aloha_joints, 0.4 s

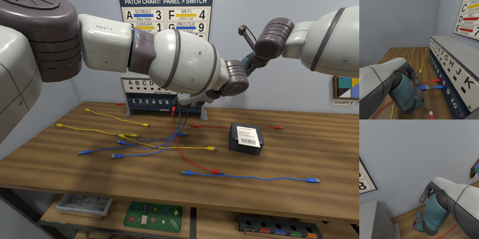R joints 151 56 -110 99 -119 64 -68, 908 -327 239, 41 35 -84, 64 -76 0, 14, tips 24 34 133, 26 83 136, 9 55 93. L joints 145 2 -112 86 -103 105 -2, 823 -88 138, 53 1 -85, 0 -100 -1, 2, tips 25 -41 133, 27 -70 136, 9 -56 78. Torso joints 291. Base. Head -5 34. Camera 264 -8 459, 83 -7 -56, -9 -100 0
[2.526, 0.040, -1.954, 1.499, -1.804, 1.829, -0.033, 0.02, 0.025, -0.041, 0.133, 0.027, -0.070, 0.136, 0.009, -0.056, 0.078, 2.631, 0.975, -1.913, 1.731, -2.069, 1.126, -1.184, 0.12, 0.024, 0.034, 0.133, 0.026, 0.083, 0.136, 0.009, 0.055, 0.093, 0.291, 0.000, 0.000, 0.000, -0.086, 0.592]

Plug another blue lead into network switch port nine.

[2.434, -0.030, -2.017, 1.318, -1.861, 1.742, -0.090, 0.00, 0.026, -0.049, 0.129, 0.029, -0.061, 0.131, 0.009, -0.056, 0.079, 2.629, 0.976, -1.913, 1.731, -2.070, 1.124, -1.184, 0.12, 0.024, 0.034, 0.133, 0.025, 0.083, 0.135, 0.009, 0.054, 0.092, 0.291, 0.000, 0.000, 0.000, -0.085, 0.592]
